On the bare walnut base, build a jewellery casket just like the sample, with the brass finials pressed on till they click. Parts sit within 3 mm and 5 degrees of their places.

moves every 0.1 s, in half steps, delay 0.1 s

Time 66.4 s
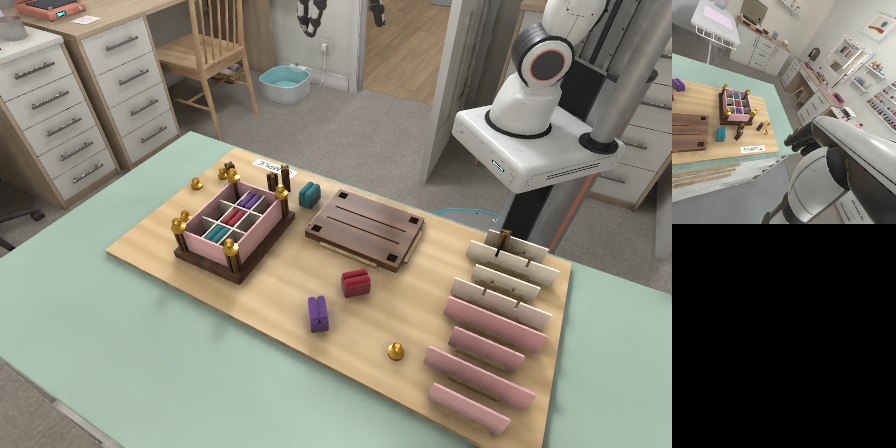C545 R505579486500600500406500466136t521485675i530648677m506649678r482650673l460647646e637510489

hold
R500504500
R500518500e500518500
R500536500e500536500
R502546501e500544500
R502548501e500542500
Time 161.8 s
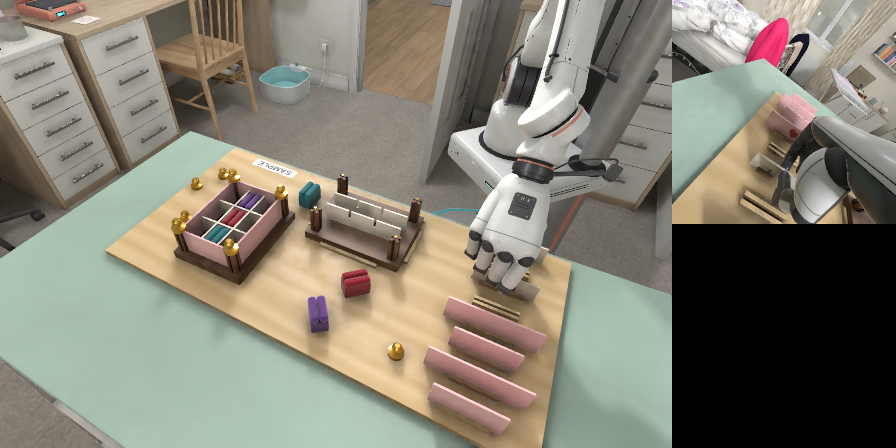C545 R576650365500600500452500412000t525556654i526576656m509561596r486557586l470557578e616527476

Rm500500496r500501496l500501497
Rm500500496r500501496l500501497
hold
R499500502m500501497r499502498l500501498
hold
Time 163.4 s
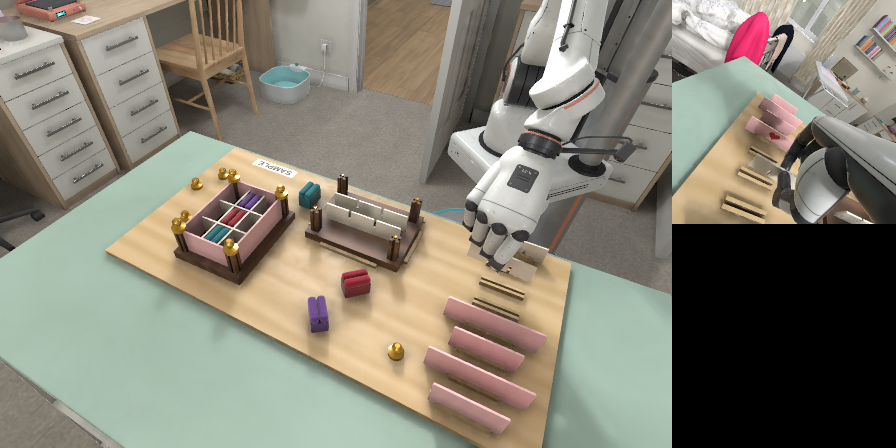C545 R570636369497600501437498423000t524556654i526576656m509564589r486561579l469559573e619525485

R459472523505532507500
R459474523505534507500
R460476525507534508500
R461480524508532507500
R460482525508534507500
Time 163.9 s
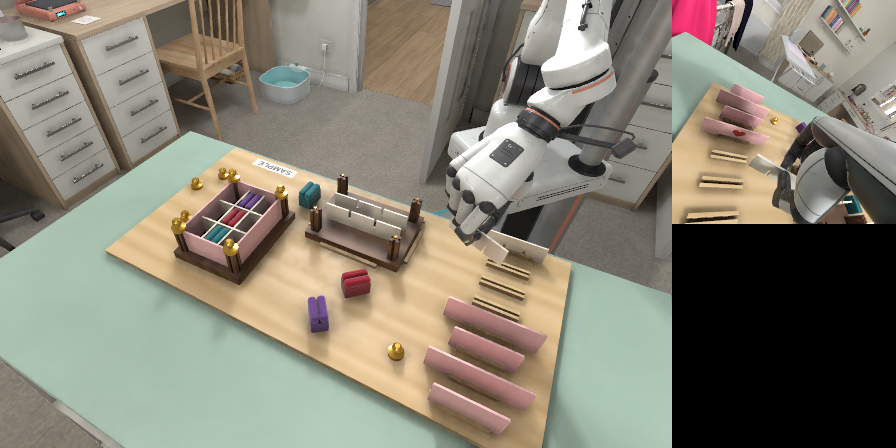C545 R559629375493600506416498446000t524556654i526576656m509564589r486561579l469559573e619525483

R458484524508534507500
R458486524508534507500
R459488523507534504500
R461488524507532504500
R458490524509532505500
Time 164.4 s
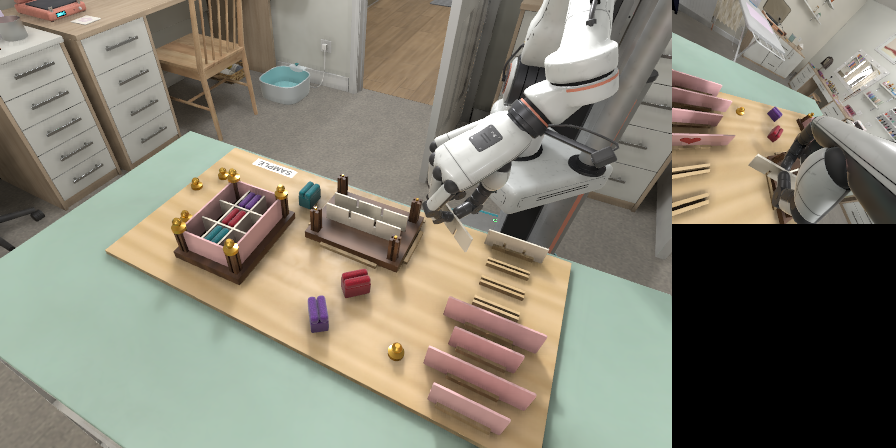C545 R548625382492599514403496474000t524556654i526576656m509564589r486561579l469559573e617526477

R458492524510534503500
R459494523508534502500
R459494523508532502500
R458496524508532502500
R455498525509534501500
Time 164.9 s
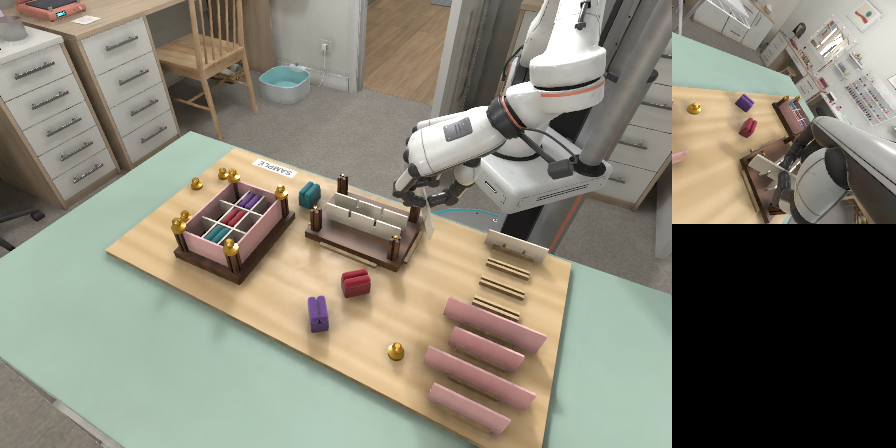C545 R538623388496598522400495505000t524556654i526576656m509564589r486561579l469559573e611529467

R458502524509532501500
R458506524509532501500
R461508524509532501500
R462510522509530501500
R466516519507526500500
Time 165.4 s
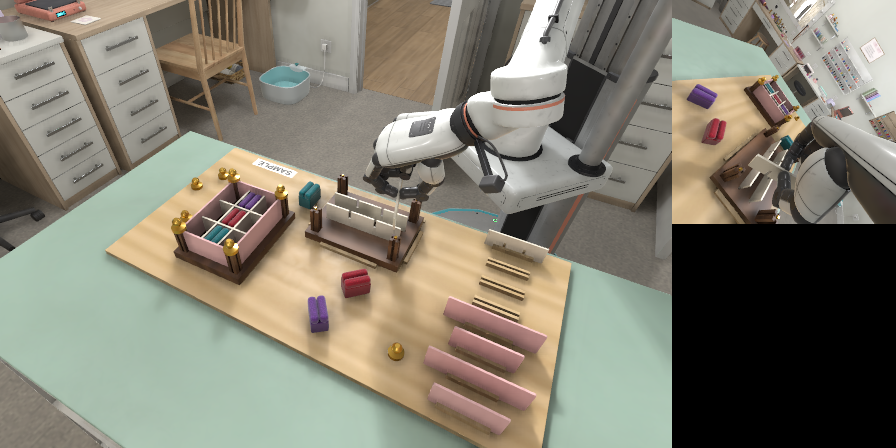C545 R527624395504596528406494534000t524556654i526576656m509564589r486561579l469559573e603534456

R471522518504520500500
R478528515504518500500
R487528511504512500500
R494526506
R498516503
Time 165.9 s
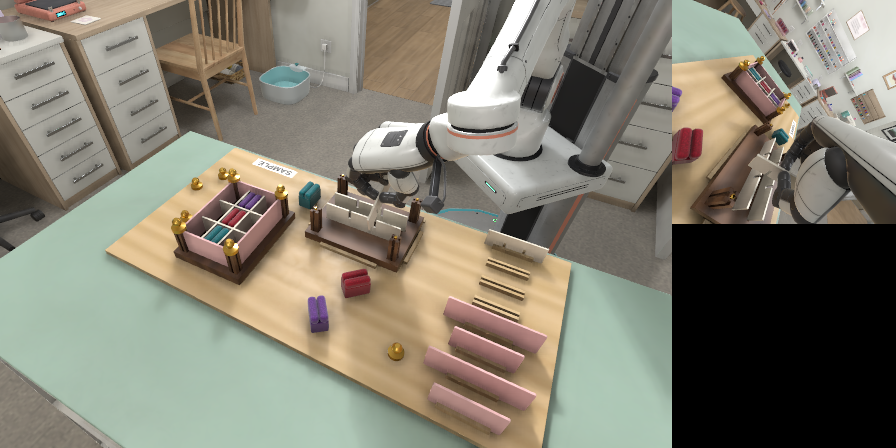C545 R521631398510594531413493549000t524556654i526576656m509564589r486561579l469559573e597539450

R501506503
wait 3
Rt501506498l501500502
hold
hold
Rl501500502
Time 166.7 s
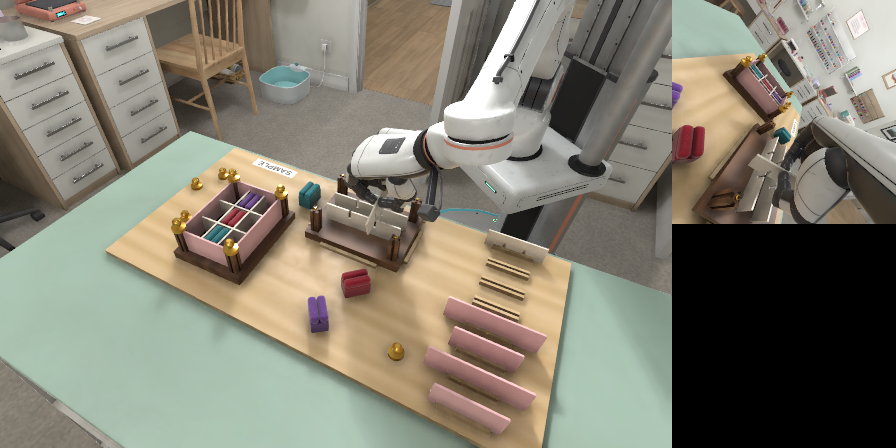C545 R521633398509594531413492549000t524556654i526576656m509564589r486561579l469559575e597539450

hold
Rl501500502
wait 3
R498502503501502505500
R495504504502504508500
R493504508503502506500
R490502510501500503500
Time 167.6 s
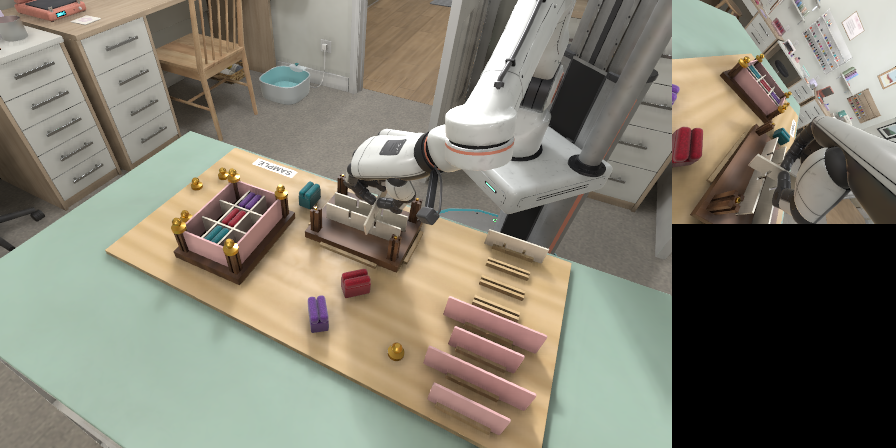C545 R520633399506594532414489550000t524556654i526576656m509564589r486561579l469559576e597540449

R489502512
R486500513
R486500513
R486500513
R489500512
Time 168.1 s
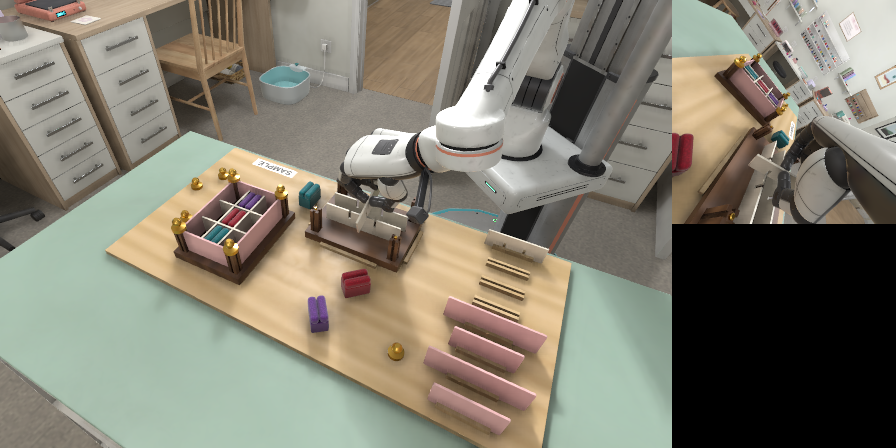C545 R516634402506594533414488550000t524556654i526576656m509564589r486561579l469559576e596539450

R489500512
R491500508
R493502508496500502500
R499504509485500505500
R505504512473500507500
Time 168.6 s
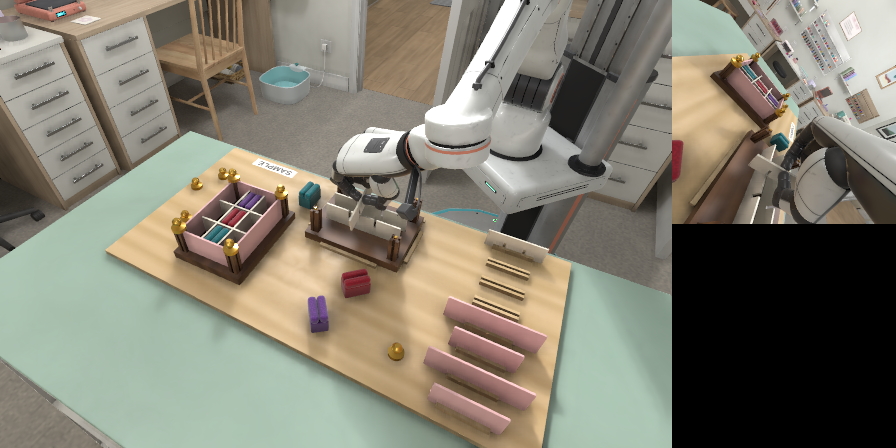C545 R513635403505595530414488550000t524556654i526576656m509564589r486561579l469559576e596538453

R509502508475502504500
R514498504482502499500
R517498498488500500500
R520498498492500502500
R521498496494500503500
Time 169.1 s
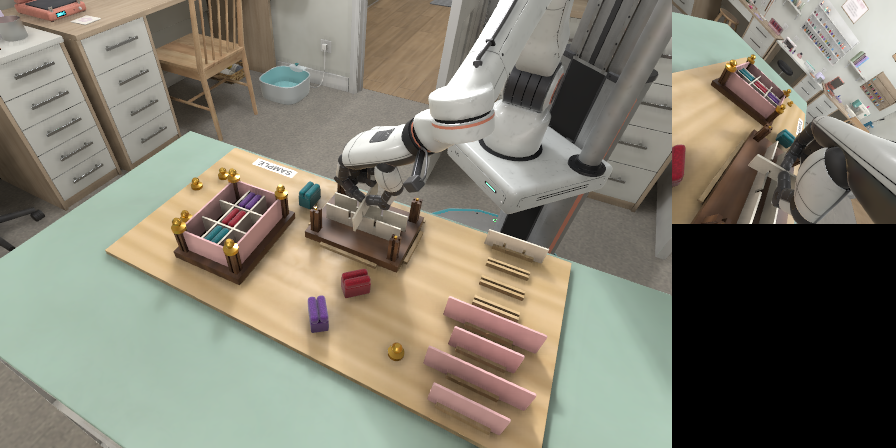C545 R516636403503599514415495552000t524556654i526576656m509564589r486561579l469559576e601533460

R520500498494500503500
R517500498491500504500
R514500499491500504500
R512500503491500508500
R510500503490500513500
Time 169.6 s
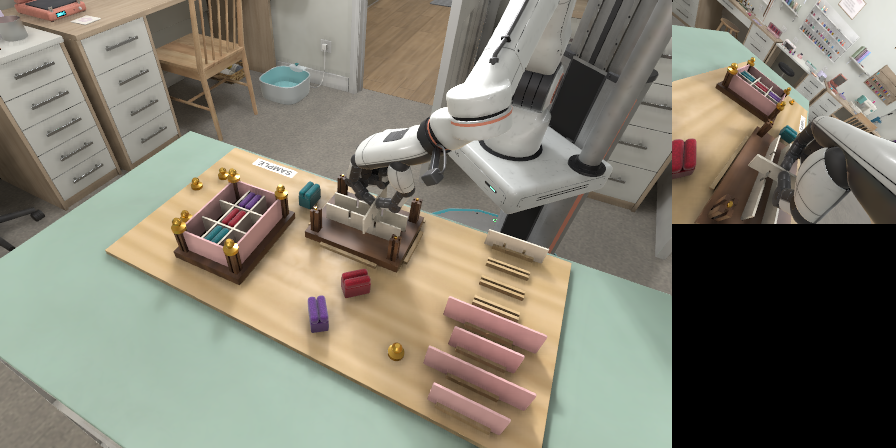C545 R521637401498600506415495553000t524556654i526576656m509564589r486561579l469559576e604531464

R507500504
R503498502498500503500
hold
hold
hold
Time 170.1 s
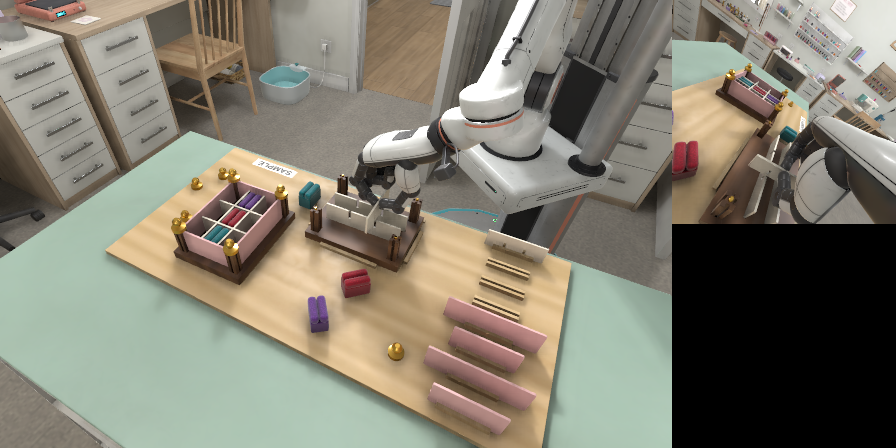C545 R522637401493600503415492553000t524556654i526576656m509564589r486561579l469559576e606530465

R503502502504502509500
R504508500508502518500
R505512499508500518500
R505512499506500513500
R503510502
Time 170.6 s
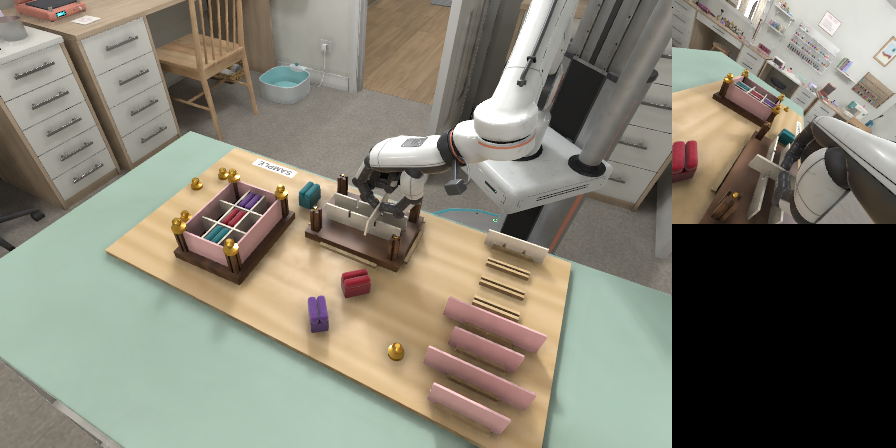C545 R522639401481598508417480553000t524556654i526576656m509564589r486561579l469559576e606531462

R501510503
R501506503
R502504501
hold
R504502500
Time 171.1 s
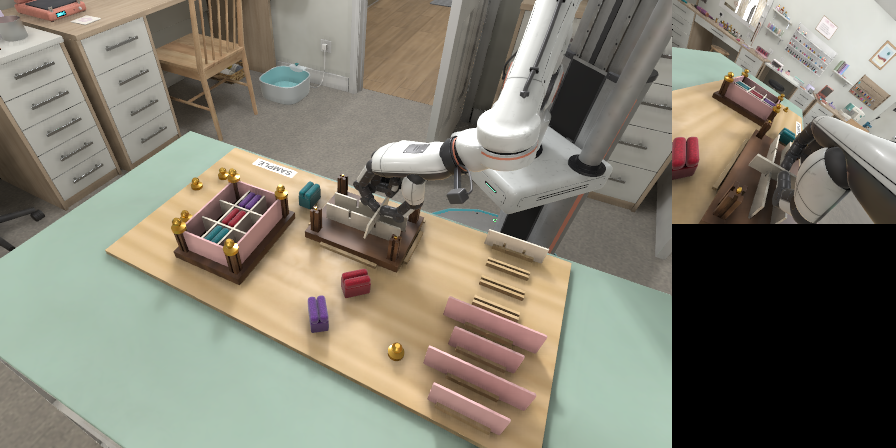C545 R522641401481598509418479553000t524556654i526576656m509564589r486561579l469559576e606532461

hold
R504502500
R504500500498500499500
R503502502498500496500
R498502503495500493500
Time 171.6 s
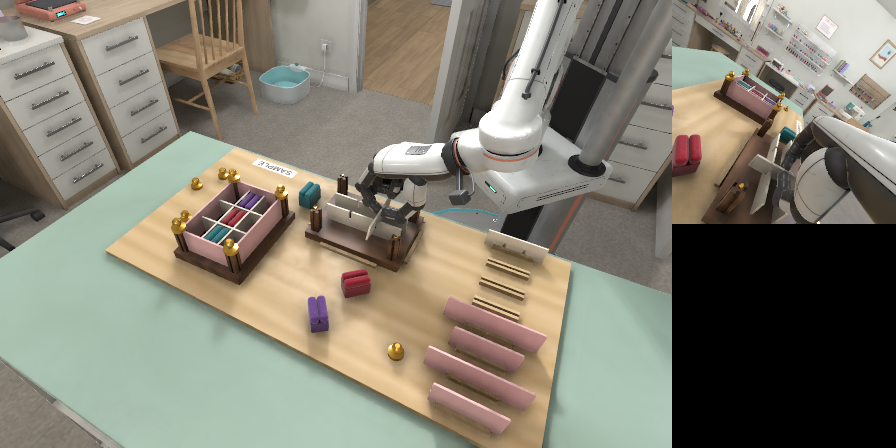C545 R523642401482598508417480553000t524556654i526576656m509564589r486561579l469559576e606532461

R495504504494500490500
R495502504
hold
hold
hold
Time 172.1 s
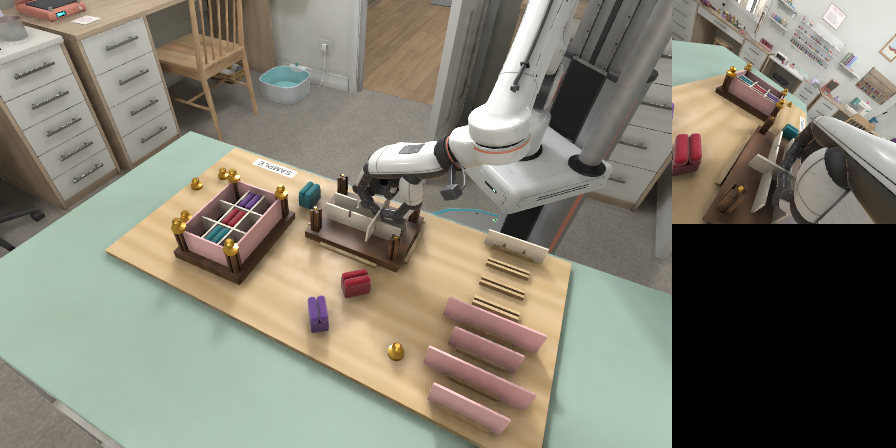C545 R522643401486599506417485553000t524556654i526576656m509564589r486561579l469559576e605532462

hold
R501502503498500496500
R499506502497500494500
R498510503497500494500
R498510503497500494500
R501508503497500494500
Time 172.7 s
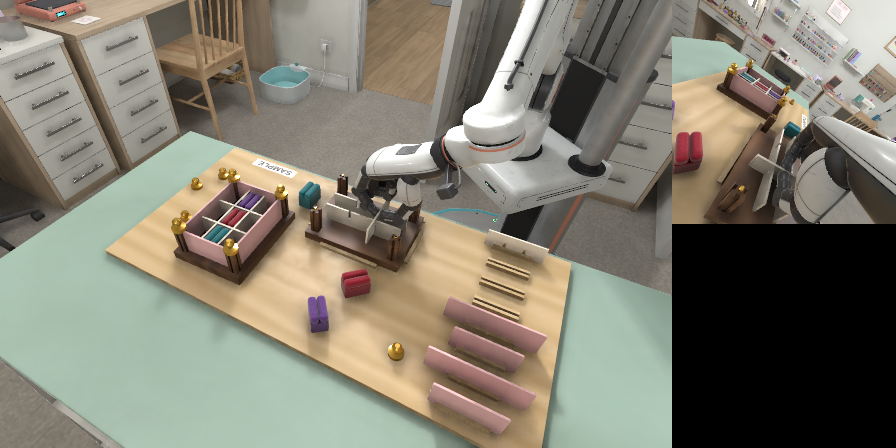C545 R522645401490599504416490554000t524556654i526576656m509564589r486561579l469559576e604532462

R501506503497500494500
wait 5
Rt501503499i501497499l500500501
Rt500501500i500499500l500500501
Rt500499500i500501500l501500500
Rt500498500i500502500l501500500
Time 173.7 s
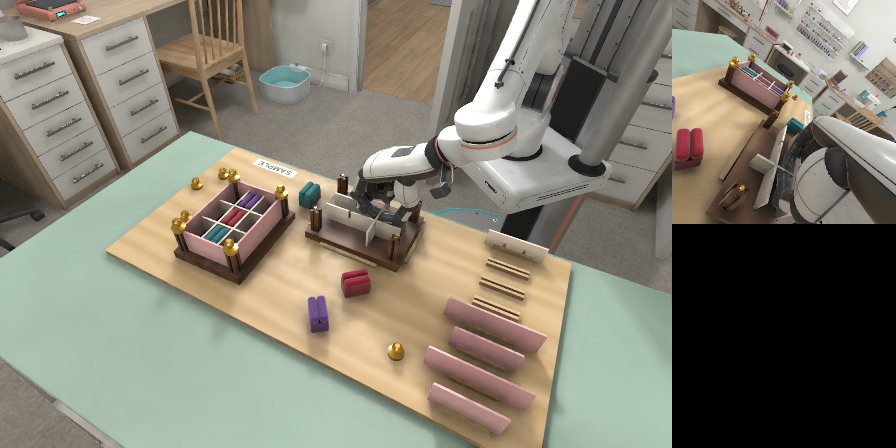C545 R522646401494600502416494554000t524555654i526578657m509564589r486561579l469559576e604532462

Rt500497500i500502500
Rt500497500i499503500
Rt500495500i499506500m500498506r500498505l501498503
Rm500497510l501497504
Rm500498512r500497510l500499504
Rm500498506l500500502
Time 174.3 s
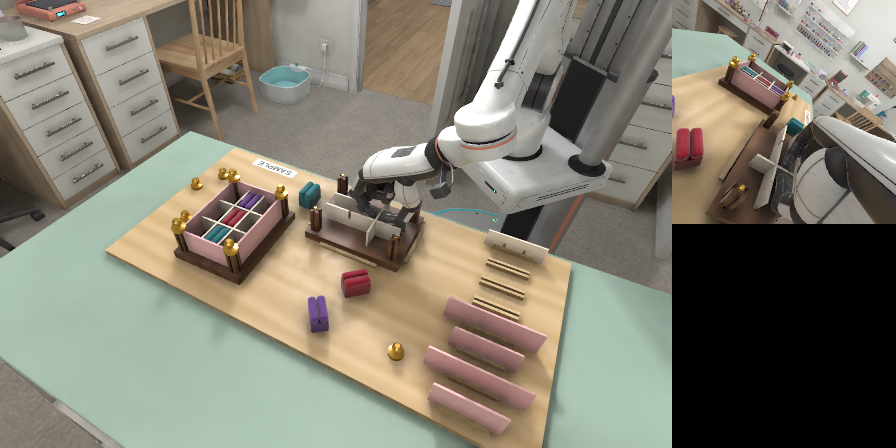C545 R522646401494600502416494554002t524549654i525584657m509561596r486559584l469557579e604532462

Rm500499504r500500505l501500502
Rm499500503r500500503l501500502
Rr500500503l500500502
Rm500501503l500500502
Rr500499502
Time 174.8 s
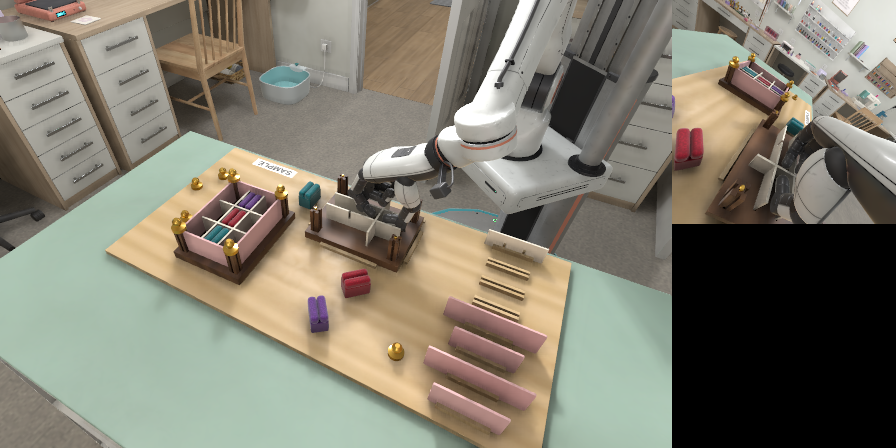C545 R522646401494600502416494554003t524549654i525585657m509561604r486558592l469557583e604532462

R499488502m500501502l501499501
R501472503l501499501
R509462501500496500500
R522464499500486500500
R533470496500476500500
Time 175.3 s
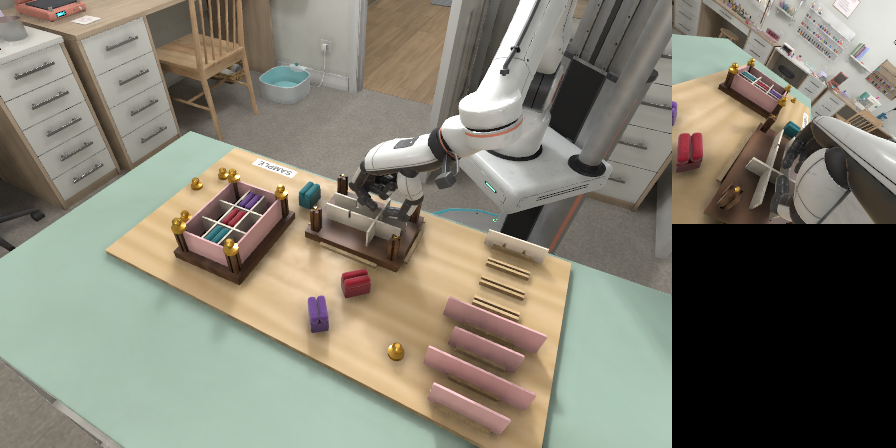C545 R524639400494600502414494550003t524549654i525585657m509561605r486557593l470556584e607530466

R541480496500470500500
R545486494499468497500
R547490495499468497500
R548492493499468497500
R548494493498468499500
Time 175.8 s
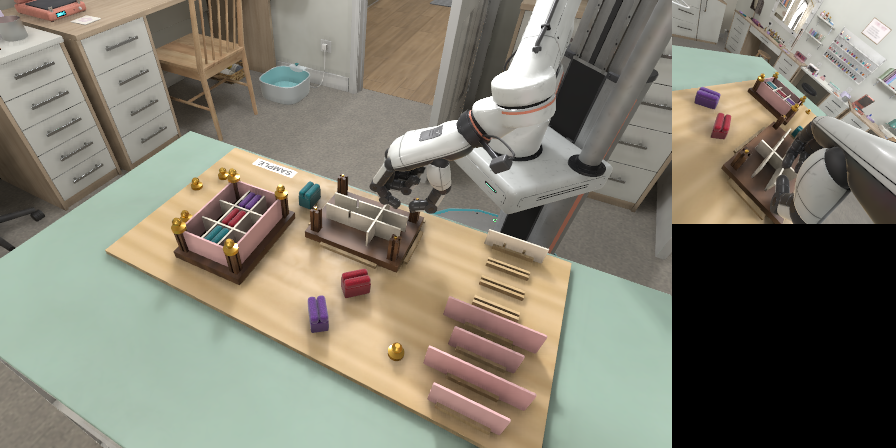C545 R536636398494600501403494522003t524549654i525585657m509561605r486557593l470556584e615526477

R545496494499466497500
R547496495499466497500
R547496495499468497500
R545498494499468497500
R545498494499466497500
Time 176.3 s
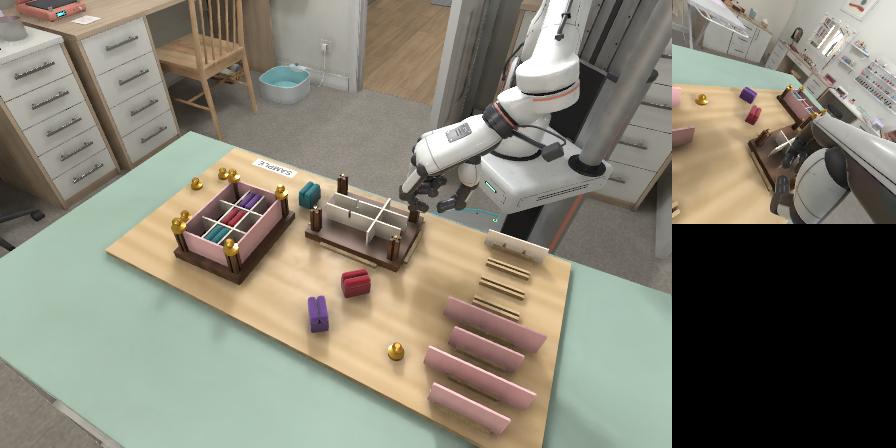C545 R549636395495600499401495491003t524549654i525585657m509561605r486557593l470556584e620525488

R545498494499468497500
R545500494499468497500
R545502494499468497500
R546500492499468497500
R546500492499466497500
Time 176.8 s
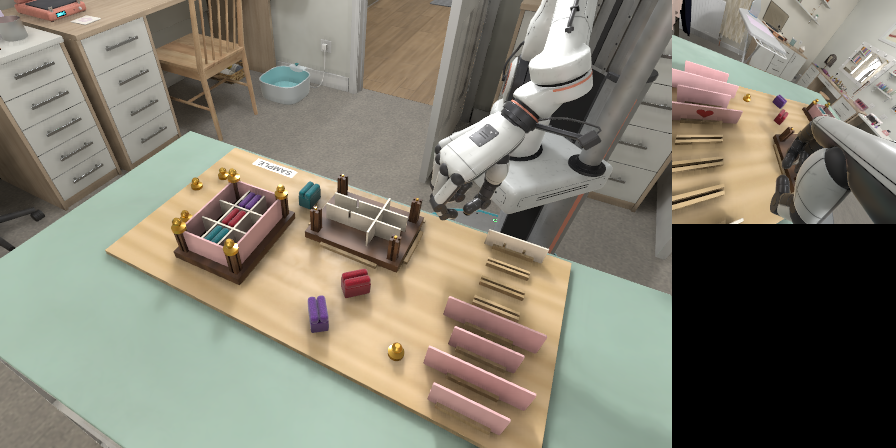C545 R562636393497600499408496461003t524549654i525585657m509561605r486557593l470556584e624525498

R546502492499466497500
R545504494499468497500
R545504494502468497500
R545506494502468497500
R546508492499466497500
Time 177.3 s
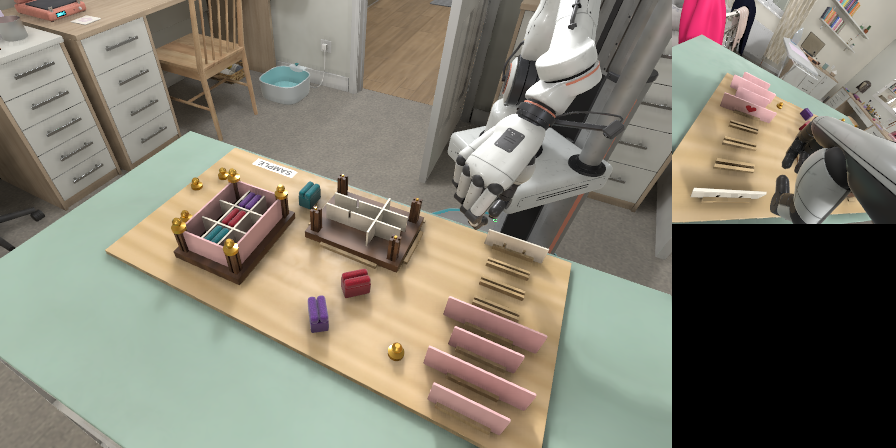C545 R575637390498600500425498434003t524549654i525585657m509561605r486557593l470556584e626526504

R543508493499468497500
R541508493499470497500
R536510493499474497500
R531512495500478496500
R525514496502482497500
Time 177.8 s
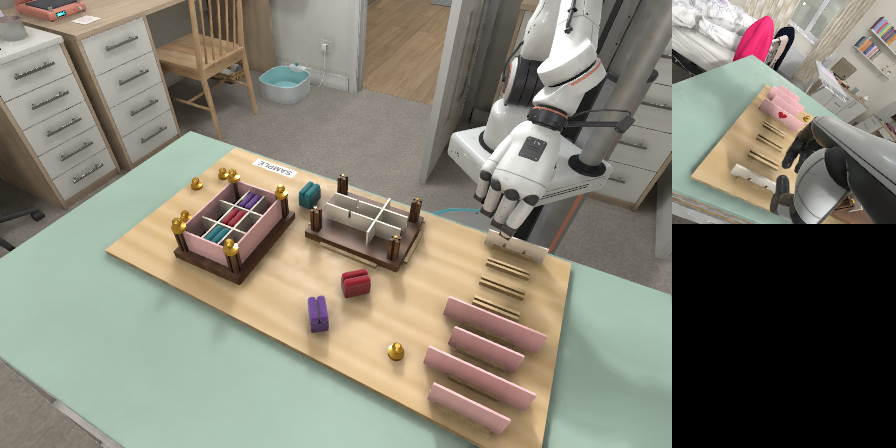C545 R585640388499600500445499416003t524549654i525585657m509561605r486557593l470556584e626526506

R520514498501486498500
R514516499499490497500
R507514500
R502506501
hold
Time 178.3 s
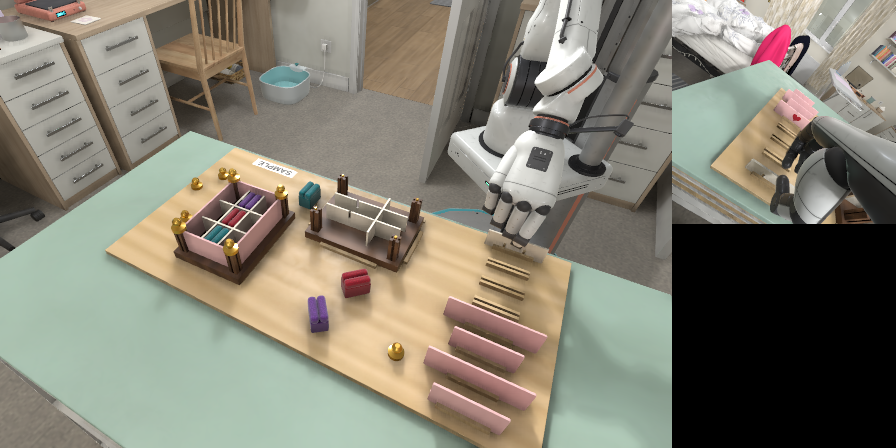C545 R589644387500600500452500412003t524549654i525585657m509561605r486557593l470556584e625526504

hold
hold
R499500502
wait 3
R499508502
R499518502499498502500
